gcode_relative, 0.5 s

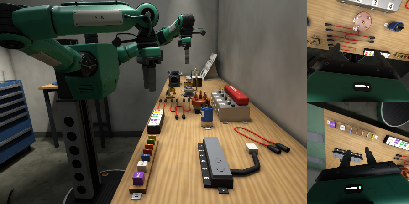R 465 -511 258, -1 0 -100, -46 89 0, 44. L 589 19 296, 0 0 -100, 0 -100 0, 110. Base. Camera 581 -1149 377, -16 95 -26, 99 15 -7

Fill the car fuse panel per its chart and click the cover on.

T1 G91 G1 X-12.0 Y-9.4 Z-65.0 A0.3 B0.1 C20.6 S44.3
